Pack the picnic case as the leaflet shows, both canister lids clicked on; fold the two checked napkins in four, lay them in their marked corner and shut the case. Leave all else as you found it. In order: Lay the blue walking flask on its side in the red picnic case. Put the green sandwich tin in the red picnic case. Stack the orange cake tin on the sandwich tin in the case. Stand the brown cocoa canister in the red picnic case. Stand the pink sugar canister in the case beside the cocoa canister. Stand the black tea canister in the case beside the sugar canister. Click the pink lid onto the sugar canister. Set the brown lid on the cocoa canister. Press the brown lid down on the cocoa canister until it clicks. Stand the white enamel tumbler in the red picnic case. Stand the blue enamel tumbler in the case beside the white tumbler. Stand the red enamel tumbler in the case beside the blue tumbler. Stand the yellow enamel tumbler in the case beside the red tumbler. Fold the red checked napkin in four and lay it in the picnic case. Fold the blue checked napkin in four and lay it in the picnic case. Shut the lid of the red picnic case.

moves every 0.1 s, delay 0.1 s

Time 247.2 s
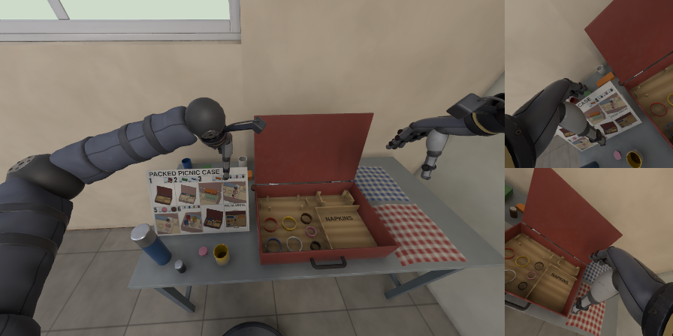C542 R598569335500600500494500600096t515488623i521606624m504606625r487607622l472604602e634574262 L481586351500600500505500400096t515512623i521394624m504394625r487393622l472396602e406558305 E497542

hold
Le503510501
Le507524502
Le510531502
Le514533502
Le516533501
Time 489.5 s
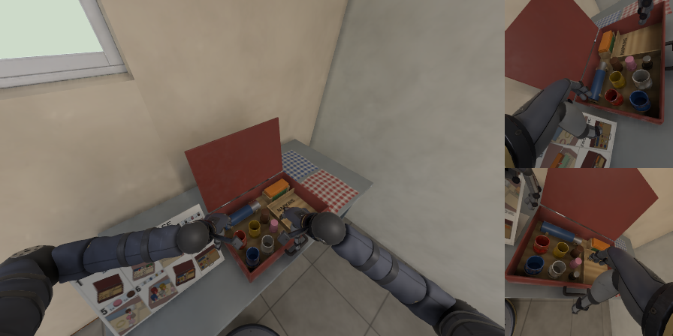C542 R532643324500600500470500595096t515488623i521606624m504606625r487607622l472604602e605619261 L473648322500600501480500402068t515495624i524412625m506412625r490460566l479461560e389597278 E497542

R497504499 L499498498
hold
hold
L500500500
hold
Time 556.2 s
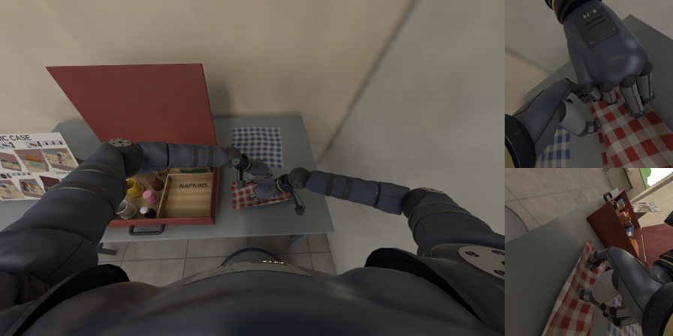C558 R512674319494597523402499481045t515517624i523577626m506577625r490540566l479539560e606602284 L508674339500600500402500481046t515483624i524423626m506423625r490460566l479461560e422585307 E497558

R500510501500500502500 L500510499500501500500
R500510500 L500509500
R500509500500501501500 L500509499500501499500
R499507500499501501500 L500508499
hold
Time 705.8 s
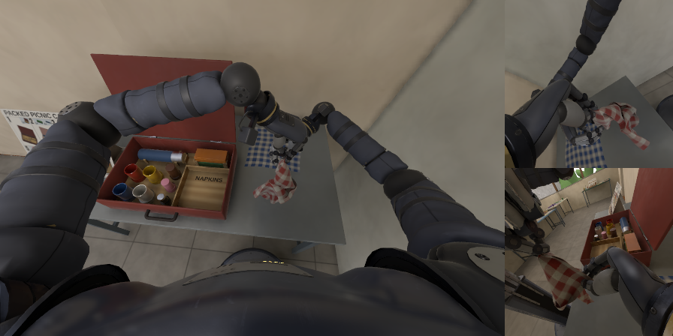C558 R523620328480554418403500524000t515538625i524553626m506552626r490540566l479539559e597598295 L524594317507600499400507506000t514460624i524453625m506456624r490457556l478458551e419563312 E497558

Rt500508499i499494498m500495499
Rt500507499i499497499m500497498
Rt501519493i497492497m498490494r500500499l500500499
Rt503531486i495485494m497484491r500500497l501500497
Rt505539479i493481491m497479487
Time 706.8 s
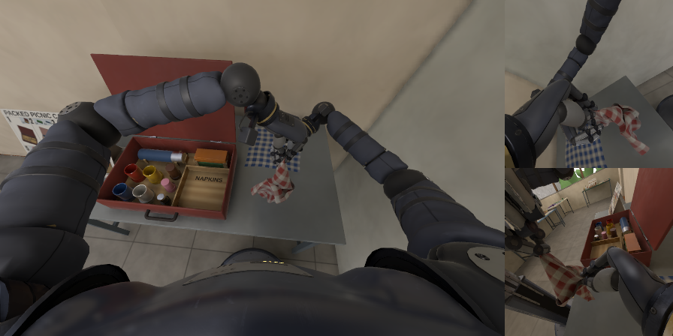C558 R523620327480554418403500524000t515541625i525549625m507550626r490540560l479540554e597598295 L524595317507600499400507506000t514460624i524453625m506456624r490457556l478458551e419564312 E497558

Rr500501497l500500498
Rl500501498
hold
Rr500501499
Rl500501499
Rr499501499
Rr499501499
hold
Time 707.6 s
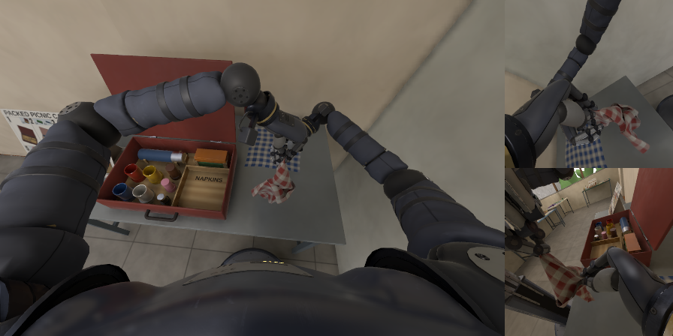C558 R523620327480554418403500524000t515541625i525549625m507550626r490542557l478542551e597598295 L524595317507600499400507506000t514460624i524453625m506456624r490457556l478458551e419564312 E497558

Rr500501499
hold
hold
R500499501502499500500r500501500
R500497502503499500500 L500499499
R500495503505500499500 L500498499501500500500
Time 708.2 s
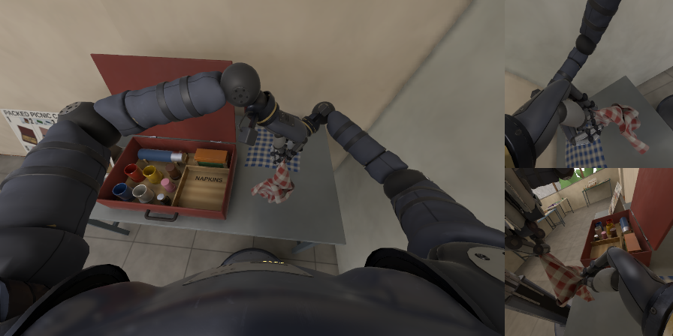C558 R523620328481556419403500523000t515541625i525549625m507550626r490543556l478542551e597598296 L524595317507600499400507506000t514460624i524453625m506456624r490457556l478458551e419564312 E497558

R500493505507500498500 L499498499
R500491506508499498500 L499498498501501501500
R500490506509499499500 L499498498502501501500
R501488507510499498500 L500498498
R501485508511499498500 L500498498502500501500
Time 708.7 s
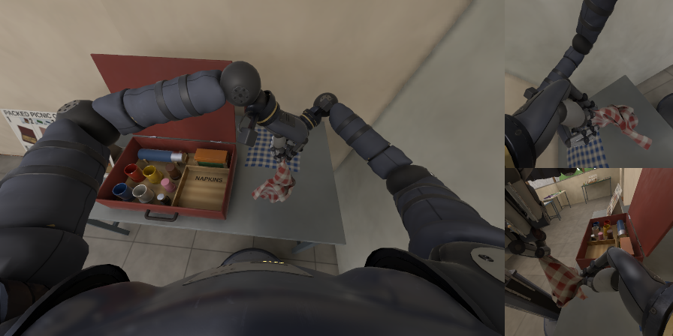C558 R523616331483567427403500522000t515541625i525549625m507550626r490543556l478542551e599594297 L524594316506600502400506507000t514460624i524453625m506456624r490457556l478458551e419562312 E497558

R501483508512499498500 L499497498
R501481507513499497500 L499497498502501501500
R501480507514500497500e507484505 L499497498502501501500
R501478506514500497500 L500497497502500501500
R501477504513499497500 L500497497502500501500
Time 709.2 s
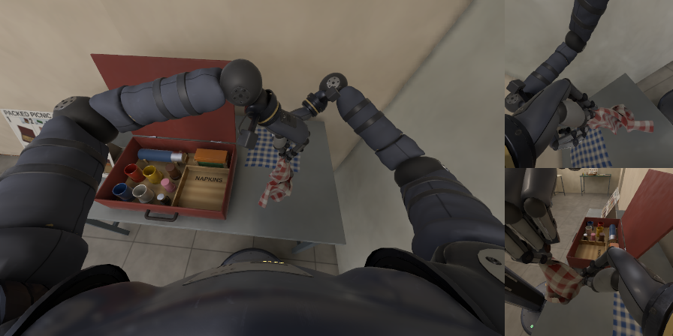C558 R524607336488583445402499521000t515541625i525549625m507550626r490543556l478542551e602587300 L523592315504600505400504508000t514460624i524453625m506456624r490457556l478458551e420560313 E497558

R501477504513499497500 L499497497502501501500
R500477503514499497500 L499498498502501501500
R500478501514499498500 L499498498502500500500
R500479500513499498500 L499497497502500500500
R501481499512499497500 L500497497502501501500
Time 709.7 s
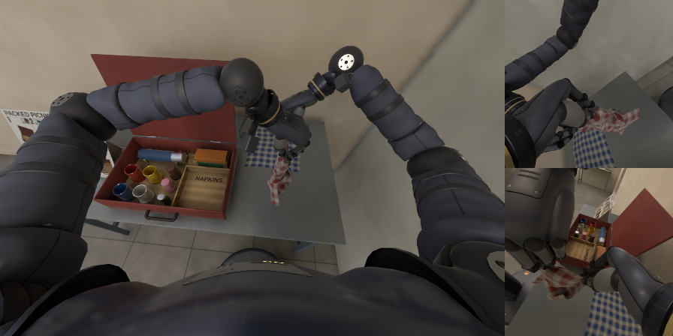C558 R525596338493594468402499519000t515541625i525550626m506550626r490543556l478542551e605581301 L523591314503600509400502509000t514460624i524453625m506456624r490457556l478458551e420559313 E497558

R500483498511499497500 L500498497502501501500
R500486498510499498500 L499498498502500501500
R500488497509499498500 L499498498501500501500
R500490497508499499500
R500491498506500499500 L500500497501501500500
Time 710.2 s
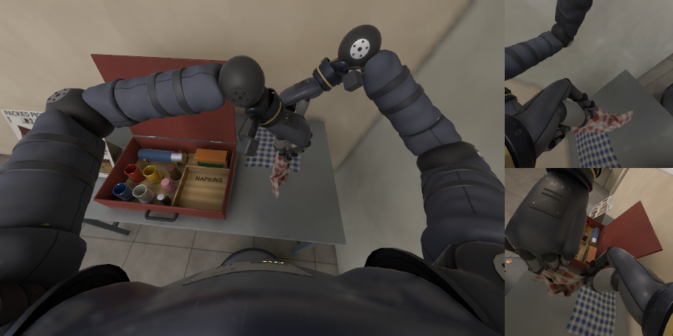C558 R525589338497599485402500518000t515542625i525550626m506549626r490543556l478542551e606578301 L523590314502599513400501509000t514460624i524453625m506456624r490457556l478458551e420557313 E497558

R500493499504500499500
R500496500503500499500 L499500498500500501500
R500498501
hold
hold
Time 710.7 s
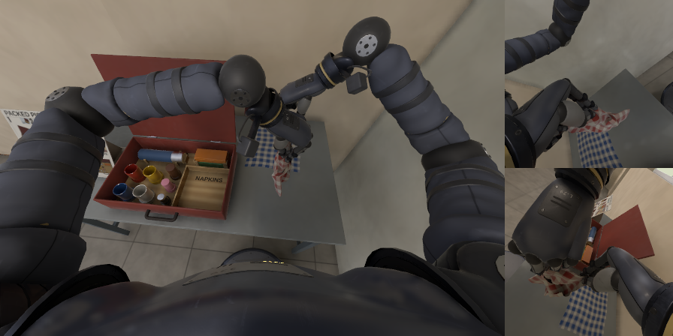C558 R525586337499600493402500517000t515542625i525550626m506549626r490543556l478542551e607576301 L522589314501599514401500510000t514460624i524453625m506456624r490457556l478458551e420556313 E497558

hold
hold
hold
hold
hold
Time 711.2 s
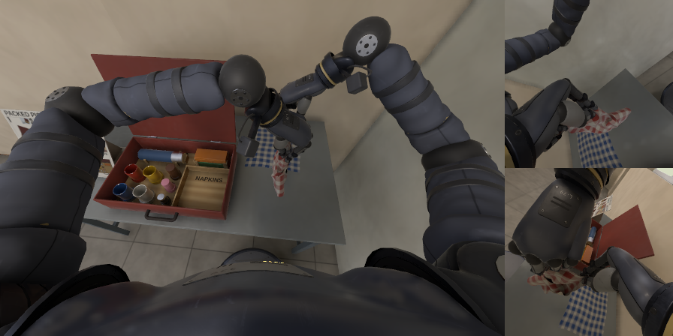C558 R525586337499600493402500517000t515542625i525550626m506549626r490543556l478542551e607576301 L522589314501599514401500510000t514460624i524453625m506456624r490457556l478458551e420556313 E497558

hold
hold
hold
hold
hold
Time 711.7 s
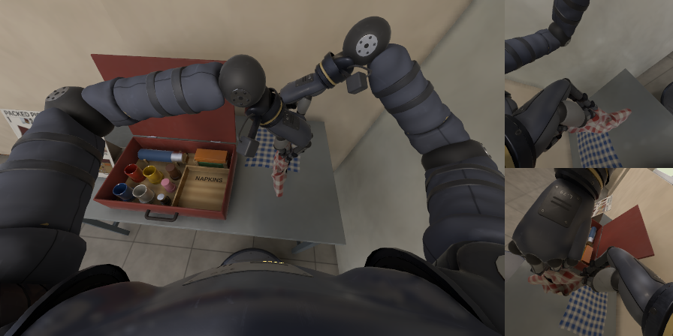C558 R525586337499600493402500517000t515542625i525550626m506549626r490543556l478542551e607576301 L522589314501599514401500510000t514460624i524453625m506456624r490457556l478458551e420556313 E497558

hold
hold
hold
hold
R500503500496500501500t504534482i493483492m498483490
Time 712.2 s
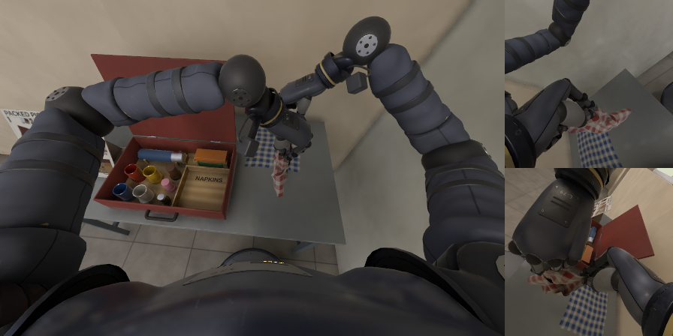C558 R525586337499600493402500517000t515542625i525550626m506549626r490543556l478542551e607576301 L523589314501599514401500510000t514460624i524453625m506456624r490457556l478458551e420556313 E497558

R501508501493501502500t502514492i497498498m499499496r500499502l501499503
R501512502489501503500t500486499i500517501m500519500r500497505l501498507
R500515502487502503500t499471500i500529500m501530500r500497509l500498505
R500518501485502503500t498467501i499526499m501529501
R500520500484502504500t499481500m500515499l500500502
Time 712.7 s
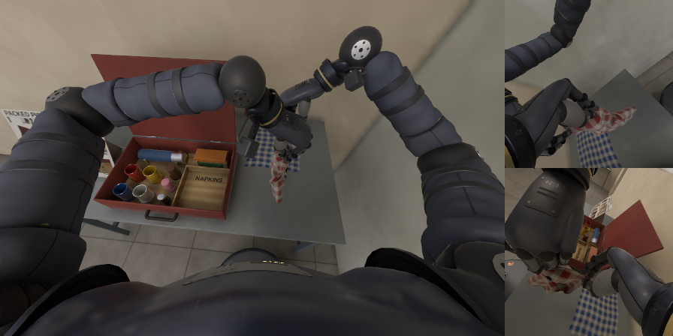C558 R525590337495598479402499519020t516531624i525566627m506566625r490540561l479540556e606579301 L522590313501599514401500510000t514460624i524453625m506456624r490457556l478458551e420557313 E497558

R500521498484502504500t500495500i499505499m500504500
R500521496483502504500r500500501
R500520494483502504500i500499500l500500502
R500519493484503503500
R500516492485502503500
